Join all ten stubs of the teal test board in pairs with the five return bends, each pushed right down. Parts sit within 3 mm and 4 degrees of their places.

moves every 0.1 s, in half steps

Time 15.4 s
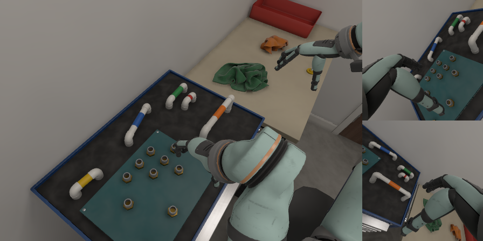C552 R582588360500600500432500573080t513490603i518589604m503590605e656579376 L520605304500600500568500427080t513510603i518411604m503410605e535610231

R504498500 L504496500
B501499495
B503496481
L504496502 B505492463
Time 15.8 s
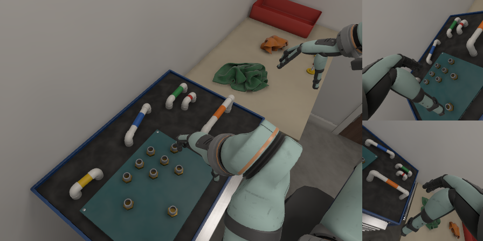C552 R585588363500600500435500576080t513490603i518589604m503590605e659579377 L521605310501600501565500424080t513510603i518411604m503410605e534610235

B507489449
B509487440
B509486437
R502496496 B508487441
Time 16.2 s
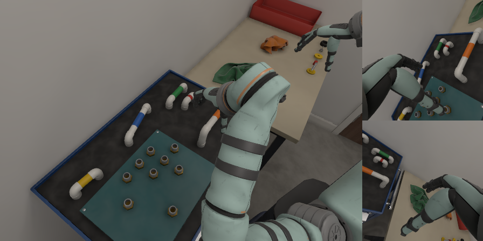C552 R601588381500600499447501585080t513490603i518589604m503590605e677579381 L530606339500600500553499415080t513510603i518411604m503410605e530610264

B507489451
B505493466
B503497484
hold
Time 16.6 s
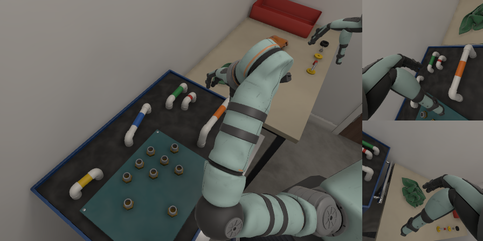C552 R614588390500600500457500590080t513490603i518589604m503590605e688579382 L538605356500600500543500410080t513510603i518411604m503410605e530610281

hold
hold
hold
hold
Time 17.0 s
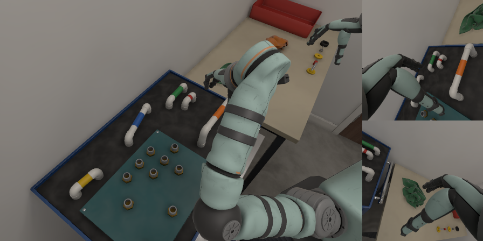C552 R613588389500600500457500590080t513490603i518589604m503590605e688579382 L537605355501600500543500410080t513510603i518411604m503410605e530610281

R506494500 L506492500
R504482493e505480486 L505480494e500488500
R504464490501500501500e513456474 L505464491501500501500e501472496
R508450488e514442470 L507450490e504456493
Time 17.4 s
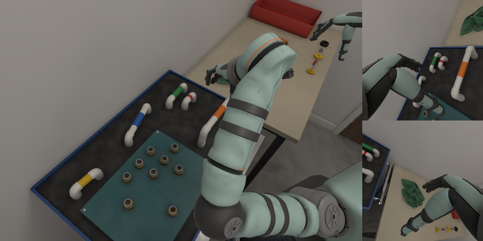C552 R613583388500600500457500590080t513490603i518589604m503590605e690574379 L537600354500600501543501410080t513510603i518411604m503410605e530607281

R510444493501500501500e509442470 L507444493e506450497
R506446500e502448474 L506444497e506450500
R502456504e501454482 L503454503500500500500e504454498
R499462504e501456487 L500462506e504458496
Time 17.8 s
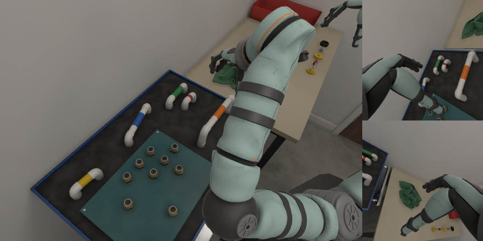C552 R614572388500600501456499590080t513490603i518589604m503590605e692561372 L538589354500600501543501410080t513510603i518411604m503410605e531595280

R500462503e501456487 L500460503e505456494
R503460500e501456487 L503458500e504456496
R504460498500500500500e500458489 L504460498e503458497
R503462503e498458490 L503462500e503460497
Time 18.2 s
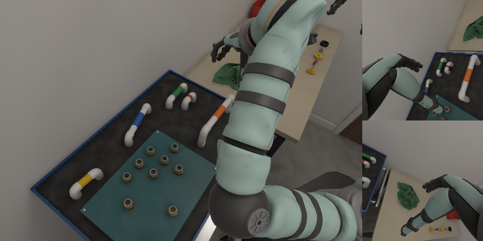C552 R613563388500600501456499590080t513490603i518589604m503590605e692552369 L537581354500600501543501410080t513510603i518411604m503410605e532586279

R502468504e501460493 L502468504e503462497
R500480506e503468497 L500480506499500499500e500470497
R500494506499500499500e500484500 L502494504
Re497500500
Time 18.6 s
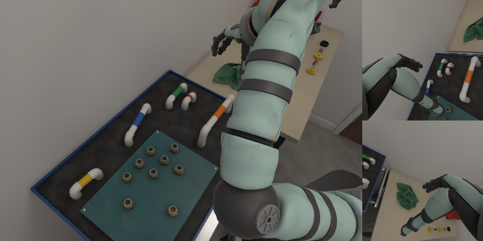C552 R613561389501600500457500590080t513490603i518589604m503590605e693544368 L537578355501600500543499410080t513510603i518411604m503410605e533579278

R503498500
hold
hold
E504502
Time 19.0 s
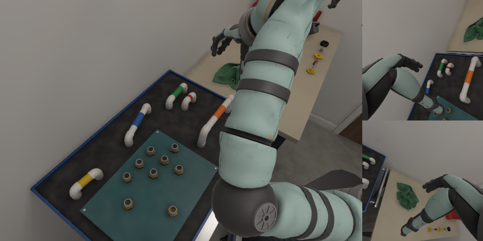C552 R613561389501600500457500590080t513490603i518589604m503590605e692545368 L537578355501600500543500410080t513510603i518411604m503410605e533580278

E523512
R504496498 E554528
E586544
E606554
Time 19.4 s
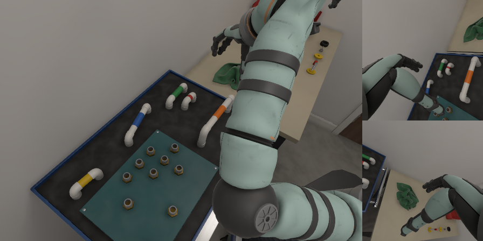C552 R613561389501600500456500590080t513490603i518589604m503590605e692545368 L537578355501600500543500410080t513510603i518411604m503410605e533580278

E607555
E588545
E556528
hold
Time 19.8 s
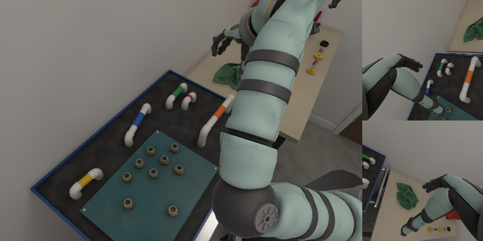C552 R613561389501600500456500590080t513490603i518589604m503590605e692545368 L537578355501600500543500410080t513510603i518411604m503410605e533580278

hold
hold
hold
hold
hold
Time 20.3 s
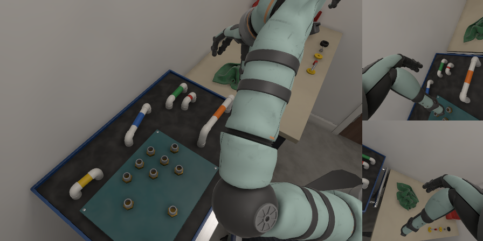C552 R613561389501600500456500590080t513490603i518589604m503590605e692545368 L537578355501600500543500410080t513510603i518411604m503410605e533580278

L499502506500498500500t500498501i500502501m500503500
L495512515500494500500t500492501i500508501m500508500
L488526533500490502500t500489501i500511501m500512500
L481540549500486502500t500488500i500512500m500512500
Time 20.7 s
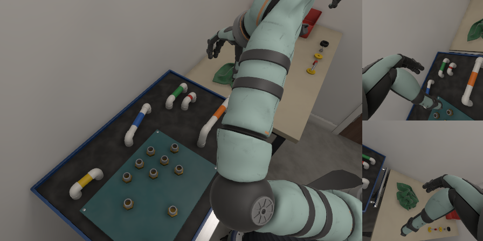C552 R613561389501600500456500590080t513490603i518589604m503590605e692545368 L534583360500600500548500413069t513502605i518421606m503420605e532581280

L474556564500482500500t500488500i500511500m500512500
L469568578500478500500t500488500i500511500m500512500
L466574583502476502500t500488500i500512500m500512500
L466578583502474502500t500493500i500503500m500501500
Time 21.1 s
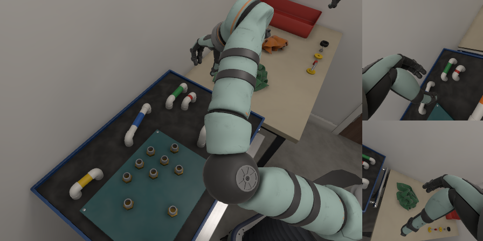C552 R613561389501600500456500590080t513490603i518589604m503590605e692545368 L527599377501600500562499422041t513488605i518434606m504434605e531585290

L466580583502474502500t501480497i500511499m500505499
L467582580502476502500t500498500i500503500m500503500
L467586578502478502500t500492499i500508499m500506499
L469588576500478502500t499506501i500498500m500502500
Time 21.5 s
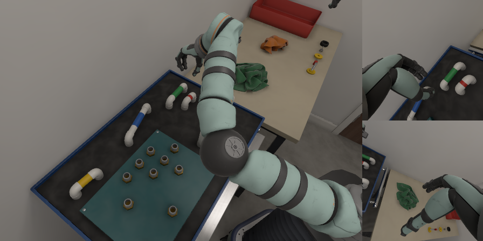C552 R613561389501600500456500590080t513490603i518589604m503590605e693545368 L518618395501600499575499434027t513479604i518441605m504438605e531591305

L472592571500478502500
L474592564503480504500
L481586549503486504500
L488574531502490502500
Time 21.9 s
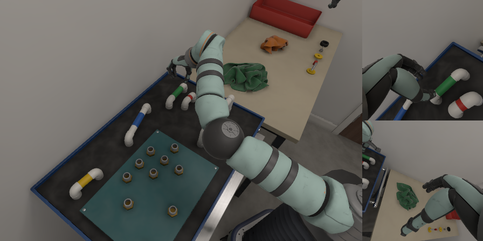C552 R613561390501600500456500590080t513490603i518589604m503590605e693545367 L512638408500600499583499445033t512483605i518437605m504438605e535601319

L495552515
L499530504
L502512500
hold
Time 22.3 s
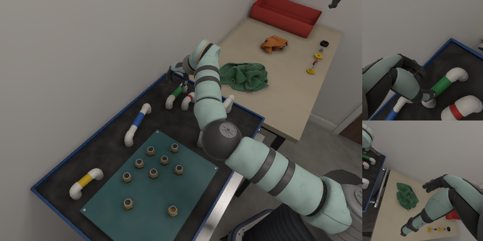C552 R613561389501600500456500590080t513490603i518589604m503590605e693545367 L512645409500600500584500446033t512484605i518437605m504438605e535605321

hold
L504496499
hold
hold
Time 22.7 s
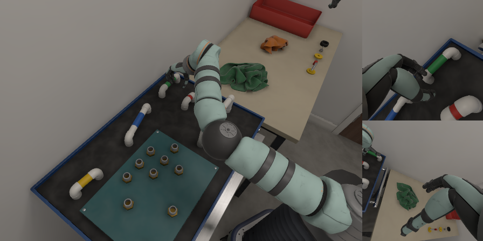C552 R613561389501600500457500590080t513490603i518589604m503590605e693545368 L512645409500600500584500446033t512484605i518437605m504438605e535605321

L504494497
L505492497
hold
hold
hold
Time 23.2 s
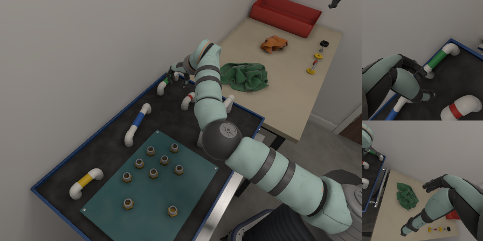C552 R613561389501600500456500590080t513490603i518589604m503590605e693545367 L512644409500600500584500446033t512484605i518437605m504438605e535605321

L503496504501500504500
L502496510504500507500
L498496519509500514500
L495496527515500522500
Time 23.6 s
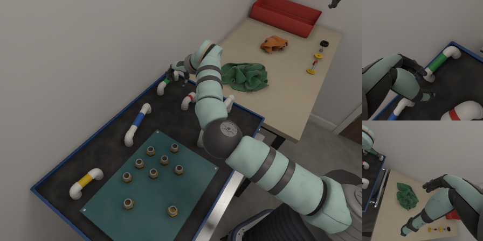C552 R613561389501600500456500590080t513490603i518589604m503590605e693545367 L511644412494600503584507446033t512484605i518437605m504438605e536606322

L493498536518500527500
L490500543521500530500
L490502541520500529500
L495502534517502523500
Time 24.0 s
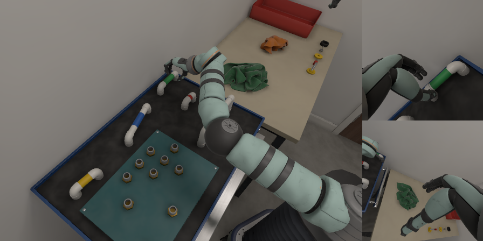C552 R613561389501600500456500590080t513490603i518589604m503590605e693545367 L508645421474595517580531448033t512484605i518437605m504438605e538609326

L498504521511500516500
L500504510506500511500
L501502504
L502498500502500502500
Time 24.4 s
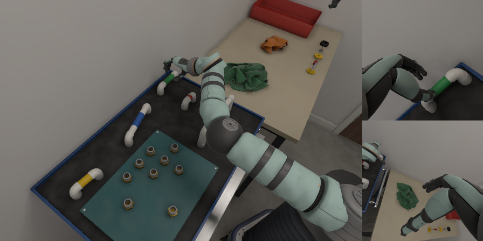C552 R613561389501600500456500590080t513490603i518589604m503590605e693545367 L507646425466592522577540450033t512484605i518437605m504438605e539611328

hold
hold
L500506502e507498507
L495518505e509508514
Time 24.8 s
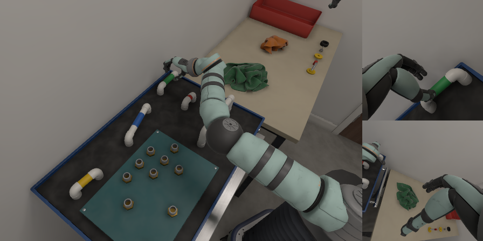C552 R613561389501600500456500590080t513490603i518589604m503590605e693545367 L506647425466591522577541450033t512484605i518437605m504438605e539611328

L489530508e511518516
L486540509
L487534507
L493524504
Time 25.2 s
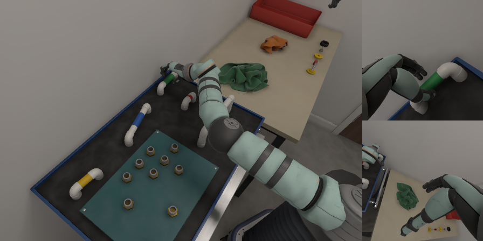C552 R613561390501600500456500590080t513490603i518589604m503590605e692545367 L503655427466591522577541450033t512484605i518437605m504438605e541615331

L500510500
hold
hold
hold
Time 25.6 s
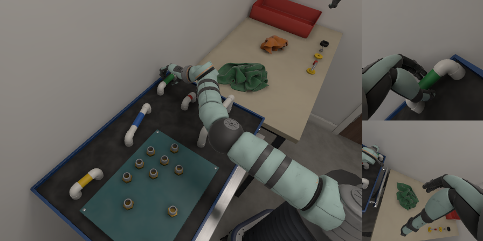C552 R613561389501600500456500590080t513490603i518589604m503590605e693545367 L503657427466591522577541450033t512484605i518437605m504438605e542616331

Lt500497500i500502500m500502500
Lt500494500i500508500m500508500
Li500510500m500510500
Lt500495500i500505500m500504500
Lt500496500i500504500m500504500
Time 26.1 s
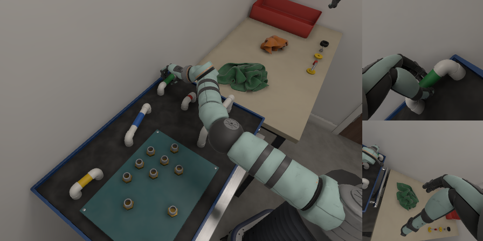C552 R613561389501600500456500590080t513490603i518589604m503590605e693545367 L503657427466591522577541450020t512478605i518446605m504445605e542616331

Lt501500500i500501500m500500501
Lt501497499i500503499m500501500
Lt501495499i500503499m500501499
L502494500t500494499i500504499m500503499
L502482500
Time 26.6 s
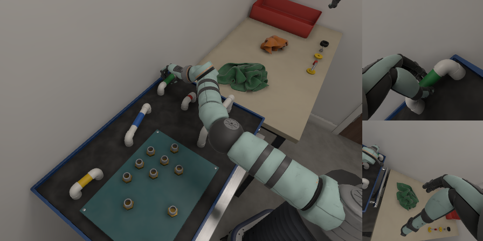C552 R613561389501600500456500590080t513490603i518589604m503590605e693545367 L502657428466591522577541450018t513477604i518446605m504446605e542616331

L504466497
L503442487
L501422473
L494416442
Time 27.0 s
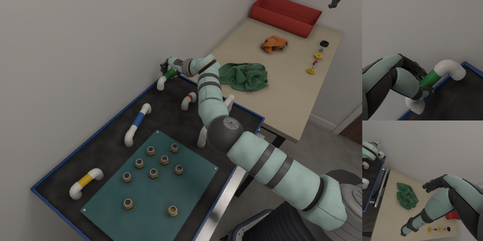C552 R613561389501600500456500590080t513490603i518589604m503590605e693545367 L502646425466591522577541450018t513477605i518447605m503447605e539611328

L490424410e452452416
L485444387
L485464377
L484482373498502498500
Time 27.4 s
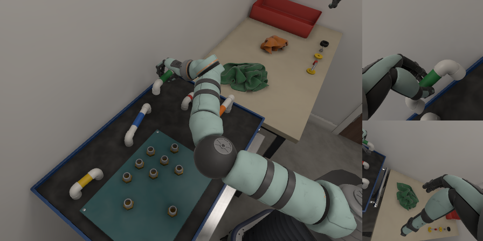C552 R613561389501600500456500590080t513490603i518589604m503590605e693545367 L500634406465591523576542451018t513477605i518447605m503447605e529602306

L484492371
L484496371
L484498371
L484498371
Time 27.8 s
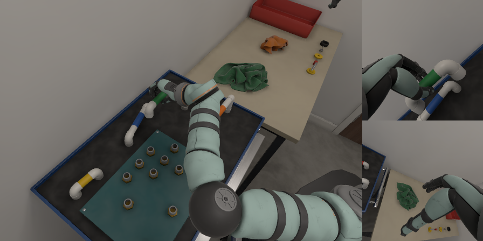C552 R613561389501600500456500590080t513490603i518589604m503590605e693545368 L495633375466591523576541450018t513477605i518447605m503447605e527598278

L484498371
L484498371
L484498371500502500500
L484500375
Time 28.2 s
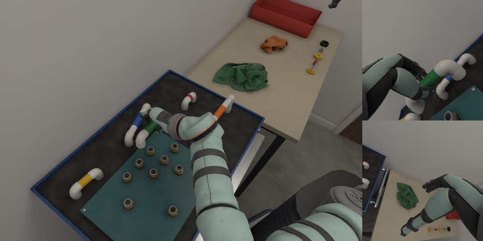C552 R613561389501600500456500590080t513490603i518589604m503590605e693545368 L492633347465591523575542449018t513477605i518447605m503447605e536590251

L486504380498500498500e563478409
L485508387498500498500
L487514395
L490526410
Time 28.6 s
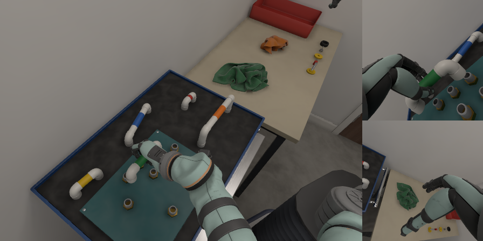C552 R613561389501600500456500590080t513490603i518589604m503590605e692545368 L488635322466591523575541449018t513477605i518447605m503447605e550586234

L492536430
L496536462
L502528487
L504514497
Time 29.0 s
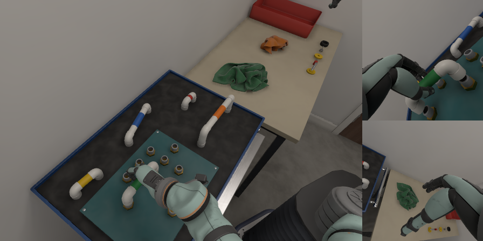C552 R613561389501600500456500590080t513490603i518589604m503590605e692545368 L487643313466591523575541449018t513477605i518447605m503447605e554587230

hold
hold
hold
L500500500500502498500
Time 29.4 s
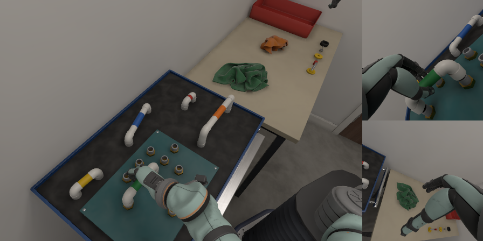C552 R613561389501600500456500590080t513490603i518589604m503590605e693545368 L487644312466591523575541449018t513477605i518447605m503447605e554587230

L498504500499502496500
L498504500
L500504500500500498500
L502506500
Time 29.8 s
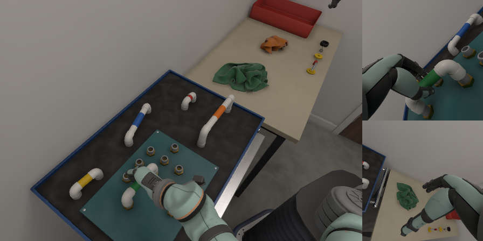C552 R613561389501600500456500590080t513490603i518589604m503590605e692545368 L486646313468592523576539448018t513477605i518447605m503447605e553587231

L504508499
L504510497
L504512497
L504512499
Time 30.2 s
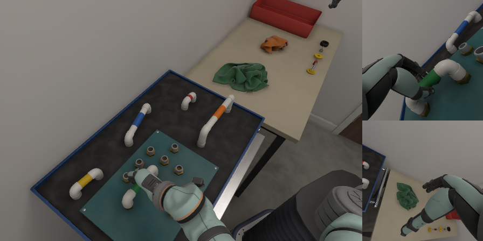C552 R613561389501600500456500590080t513490603i518589604m503590605e692545368 L487649313469592523576539448018t513477605i518447605m503447605e552588231

L504510499
L502504500
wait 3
Lt500497500i500502500m500501500
Lt500501500i500501500m500501500
Li500499500m500499500
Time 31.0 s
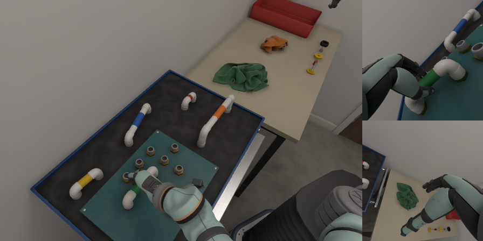C552 R613561389501600500456500590080t513490603i518589604m503590605e692545368 L486651313469592523576539448018t513478605i518447605m503447606e551589231

Lt500502500i500498500m500498500
Lt500502500i500497500m500497500
L504496499t500503500i500497500m500496500
Lt500506500i500493500m500492500
Lt500505500
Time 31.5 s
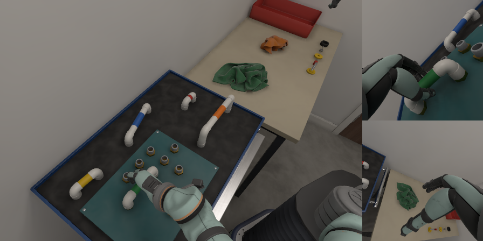C552 R613561389501600500456500590080t513490603i518589604m503590605e692545368 L487651313469592523576539448029t512482605i518441605m503440605e551589231

Lt500503500i500495500
Lm500499500
hold
hold
L505490497
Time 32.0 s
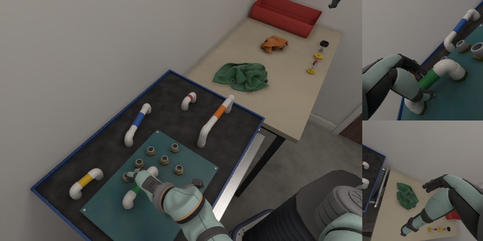C552 R613561389501600500456500590080t513490603i518589604m503590605e692545368 L487651313469592523576539448034t512484605i518438605m503438605e551589231

L509478494
L511456494
L511430494e527472490
L507408494
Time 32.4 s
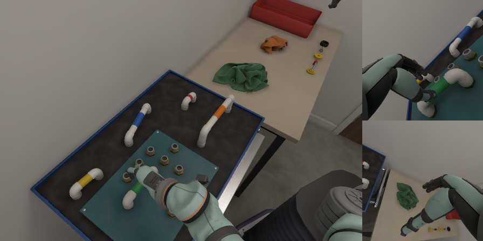C552 R613561389501600500457500590080t513490603i518589604m503590605e693545368 L488640311469592523576539448034t512484605i518438605m503438605e556585230

L503392495
L490400500498500498500e526444519
L469424506494502493500e500462531
L438454509491504487500e463496538
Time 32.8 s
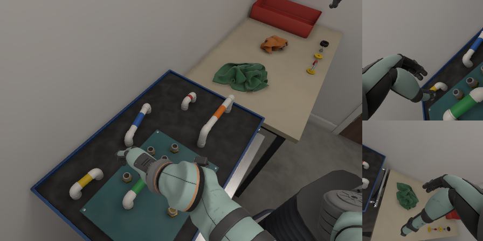C552 R613561389501600500457500590080t513490603i518589604m503590605e692545368 L483621312472594519577534446034t512484605i518438605m503438605e560574234

L409480513486506482500e424534546
L389492517483508477500
L379494519481508475500
L389500517481508477500
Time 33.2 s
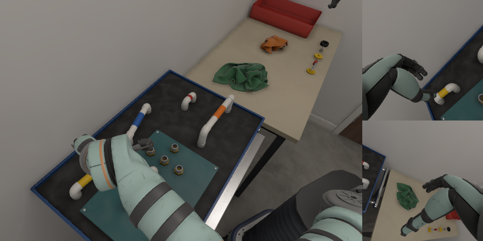C552 R612561389501600500456500590080t513490603i518589604m503590605e692545368 L459620315491599508577512438034t512484605i518438605m503438605e540585248

L409506515482506483500
L439530510485502489500
L469564506491500494500
L488582500496500499500
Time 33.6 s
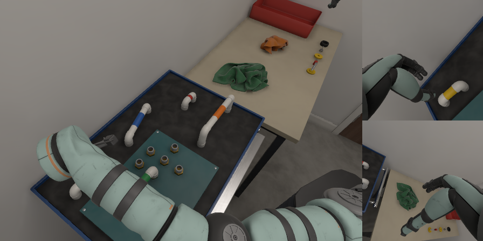C552 R613561390501600500456500590080t513490603i518589604m503590605e693545368 L447628317500600501576500435034t512484605i518438605m503438605e528598267

L497586496
L502572498
L502546500
L504524501
